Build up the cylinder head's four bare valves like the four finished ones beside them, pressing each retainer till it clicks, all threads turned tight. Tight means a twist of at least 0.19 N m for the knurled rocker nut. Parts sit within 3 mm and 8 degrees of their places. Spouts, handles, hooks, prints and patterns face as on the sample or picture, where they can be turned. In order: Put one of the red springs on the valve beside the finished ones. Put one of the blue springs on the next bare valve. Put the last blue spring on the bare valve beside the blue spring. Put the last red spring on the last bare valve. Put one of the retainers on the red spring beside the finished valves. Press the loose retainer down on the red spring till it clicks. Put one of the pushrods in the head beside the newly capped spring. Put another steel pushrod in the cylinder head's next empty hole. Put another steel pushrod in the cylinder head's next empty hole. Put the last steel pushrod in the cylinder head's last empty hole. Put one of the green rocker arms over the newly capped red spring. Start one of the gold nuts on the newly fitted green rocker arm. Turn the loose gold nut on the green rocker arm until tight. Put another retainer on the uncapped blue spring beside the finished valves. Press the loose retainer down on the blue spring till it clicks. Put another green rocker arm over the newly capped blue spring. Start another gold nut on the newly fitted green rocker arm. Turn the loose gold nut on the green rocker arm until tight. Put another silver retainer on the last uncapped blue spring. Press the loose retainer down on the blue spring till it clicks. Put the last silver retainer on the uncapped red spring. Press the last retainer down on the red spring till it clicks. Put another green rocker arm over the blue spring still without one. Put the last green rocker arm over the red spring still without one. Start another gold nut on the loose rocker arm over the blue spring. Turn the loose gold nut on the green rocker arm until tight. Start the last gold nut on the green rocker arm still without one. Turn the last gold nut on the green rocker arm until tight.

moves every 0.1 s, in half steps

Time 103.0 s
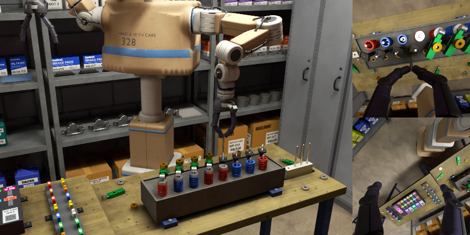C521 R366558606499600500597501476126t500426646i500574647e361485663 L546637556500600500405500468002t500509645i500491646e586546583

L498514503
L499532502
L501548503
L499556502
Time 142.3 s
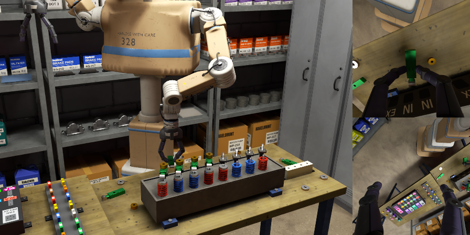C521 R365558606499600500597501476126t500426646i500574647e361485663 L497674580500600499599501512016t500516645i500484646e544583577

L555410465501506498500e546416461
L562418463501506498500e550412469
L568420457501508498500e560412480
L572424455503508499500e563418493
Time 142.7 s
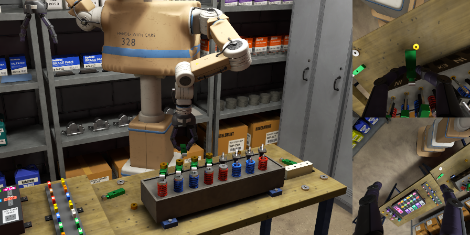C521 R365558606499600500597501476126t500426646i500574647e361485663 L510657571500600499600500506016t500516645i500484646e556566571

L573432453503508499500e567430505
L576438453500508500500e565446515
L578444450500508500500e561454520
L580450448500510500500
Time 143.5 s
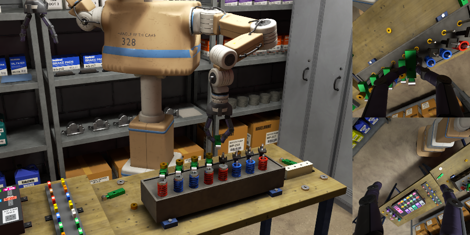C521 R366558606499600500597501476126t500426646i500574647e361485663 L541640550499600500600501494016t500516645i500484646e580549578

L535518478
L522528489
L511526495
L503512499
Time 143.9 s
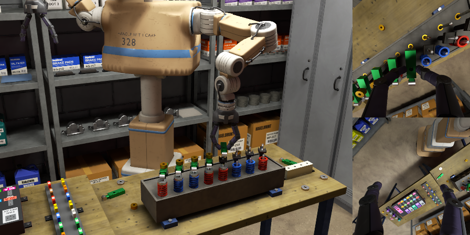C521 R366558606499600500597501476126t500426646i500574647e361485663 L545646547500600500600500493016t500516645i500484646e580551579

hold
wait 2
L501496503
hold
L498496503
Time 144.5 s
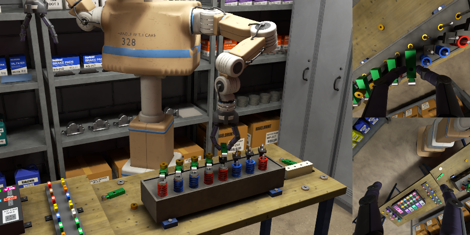C521 R366558606499600500597501476126t500426646i500574647e361485663 L545646547500600500600500493016t500516645i500484646e580551579

hold
hold
L501496503500502500500
hold
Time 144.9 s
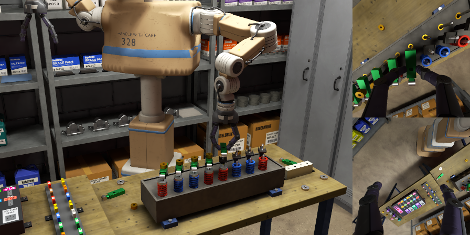C521 R366558606499600500597501476126t500426646i500574647e361485663 L545646548500600500600500492016t500516645i500484646e580551579

L501498503
L499504504
L499514504
L501524503
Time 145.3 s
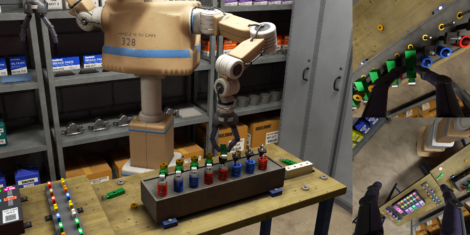C521 R366558606499600500597501476126t500426646i500574647e361485663 L545649548500600500600500493016t500516645i500484646e580552579

L501528503
L499528504
L499520502
hold
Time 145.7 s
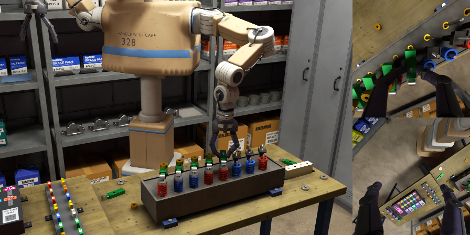C521 R366558606499600500597501476126t500426646i500574647e361485663 L545654548500600500600500492016t500516645i500484646e578555578

L501498503
hold
hold
L501500503t500489496i500516494
Lt500499500i500501500
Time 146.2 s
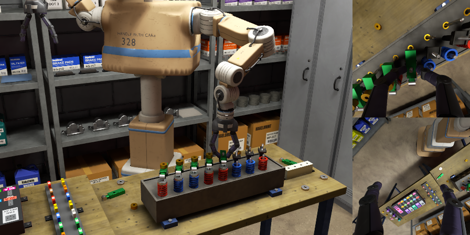C521 R366558606499600500597501476126t500426646i500574647e361485663 L545654548500600500600500492016t500517646i500484646e579555578

Lt500502500i500498500
Lt500504499i500496500
Lt500507499i500492500
Lt500507500i500492500
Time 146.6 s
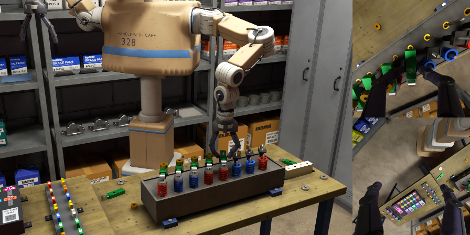C521 R366558606499600500597501476126t500426646i500574647e361485663 L545654548500600500600500492028t500523645i500478646e578556578

Lt500504501i500495501
hold
hold
hold
L499494502
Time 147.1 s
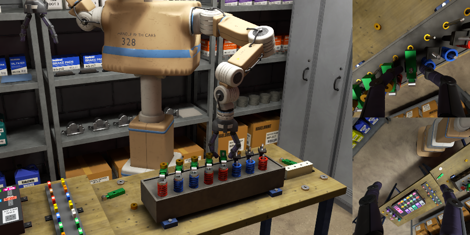C521 R366558606499600500597501476126t500426646i500574647e361485663 L545654548500600500600500492034t500526646i500475647e579556578

L499492502
L497482505
L493466510500496500500
L482460522500486500500
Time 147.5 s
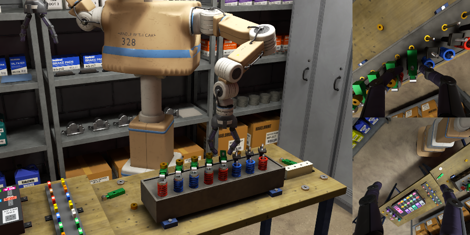C521 R366558606499600500597501476126t500426646i500574647e361485663 L544650549500600500600500495034t500526646i500475647e579554579

L465468537500472500500e495484494
L450488551500460500500e487498491
L441510561500452500500
L437530566502448501500
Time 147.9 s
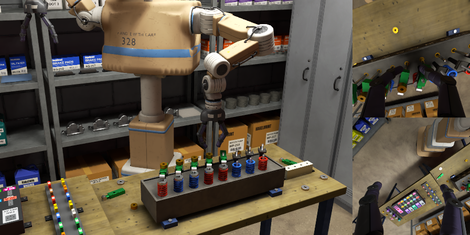C521 R366558606499600500597501476126t500426646i500574647e361484663 L533649560500600500597500525034t500526646i500475647e578554578

L437544563502450501500
L443554558500454500500
L447564556500456500500
L452572552499458502500
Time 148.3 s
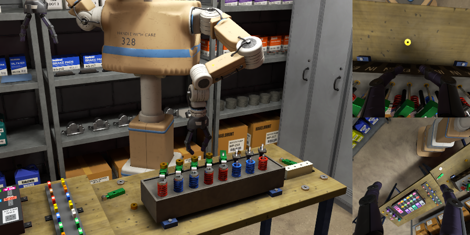C521 R366558606499600500597501476126t500426646i500574647e361484663 L521662572500600500583500556034t500526646i500475647e568565575

L458578547499464502500
L467584538500472500500e457560507
L473590528500478500500e459558513
L482578519499486502500e470550516
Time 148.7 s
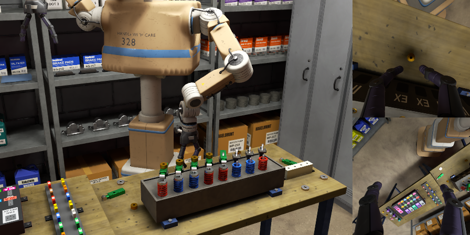C521 R365558606499600500597501476126t500426646i500574647e361485663 L514681579501600501570499571034t500526646i500475647e559578577

L492560512499492502500e481536516
L499536504e490520510
hold
hold
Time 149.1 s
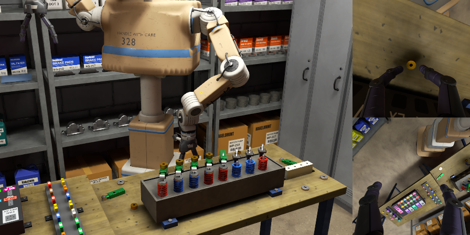C521 R366558606499600500597501476126t500426646i500574647e361485663 L513688579500600500569500572034t500526646i500475647e556583579

hold
L502498501
L502500501
L501512503
L501526503
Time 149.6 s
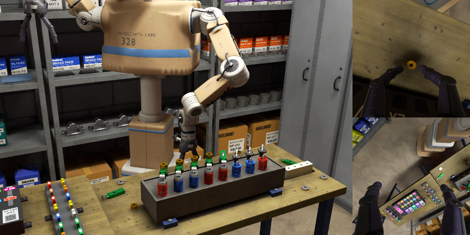C521 R365558606499600500597501476126t500426646i500574647e361485663 L513689579500600500569500572034t500526646i500475647e556584579

L502528501
L499524502
L500512500
hold
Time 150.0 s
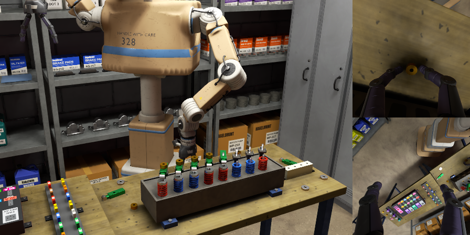C521 R365558606499600500597501476126t500426646i500574647e361485663 L513694579500600500569500572034t500526646i500475647e554587581

hold
Lt500495500i500506500
hold
Lt500495500i500506500
Lt500495500i500506500
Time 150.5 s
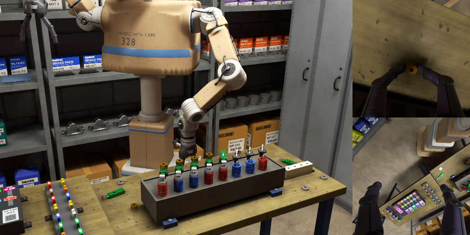C521 R365558606499600500597501476126t500426646i500574647e361485663 L513694579500600500569500572024t500521646i500480647e554587581

Lt500495500i500506500
Lt500496499i500507498
Lt500488495i500519492
Lt500481491i500529485
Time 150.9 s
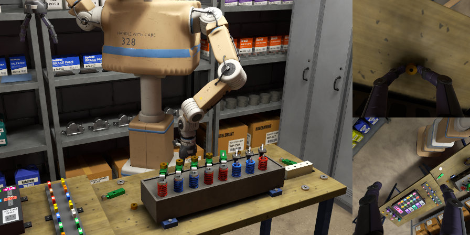C521 R365558606499600500597501476126t500426646i500574647e361485663 L513694579500600500569500572020t500519646i500482647e554587581

L501494503t500479490i500531484
L501476503t500478490i500532484
L503454499500498500500
L508428496500494500500
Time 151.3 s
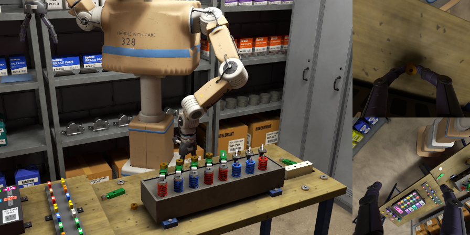C521 R365558606499600500597501476126t500426646i500574647e361485663 L513690579500600500569500573018t500518646i500483646e556584580

L514410490500490500500e529450479
L522404481500484500500e534442479
L527406475500478500500e535444485
L534408468500470500500e540444491
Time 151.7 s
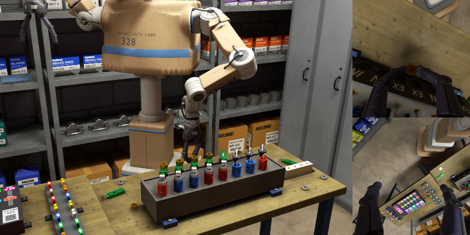C521 R366558606499600500597501476126t500426646i500574647e361485663 L517671575499600499560501580018t500518646i500483646e564573576

L542416461501464498500
L550426456501460498500
L553430451500456500500
L555440448500454500500e536452508
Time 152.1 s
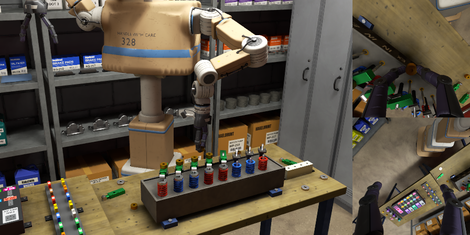C521 R366558606499600500597501476126t500426646i500574647e361485663 L527654566500600499535501594018t500518646i500483646e574563577

L557446445501450498500e530448506
L556458447501452498500e526458508
L552470453500456500500
L544482460500462500500
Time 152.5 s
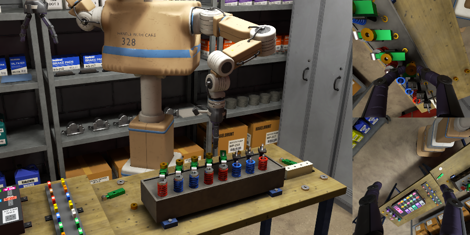C521 R366558606499600500597501476126t500426646i500574647e361485663 L539646554500600500501500600018t500518646i500483646e580554579

L535490466500470500500
L526502477498478499500
L517508485498486499500
L509508494
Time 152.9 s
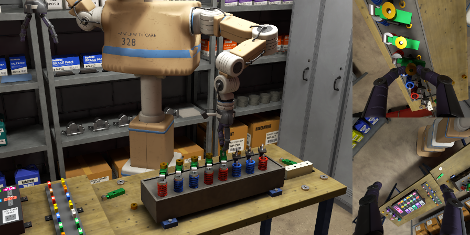C521 R366558606499600500597501476126t500426646i500574647e361485663 L545646548500600500483500599018t500518646i500483646e581554580

L502502501498498499500
hold
hold
L499500502500500500500
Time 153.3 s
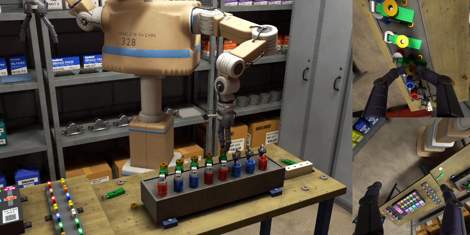C521 R366558606499600500597501476126t500426646i500574647e361485663 L545647548500600499482501598018t500518646i500483646e581554580

L499506502
L498510503
L498512503
hold
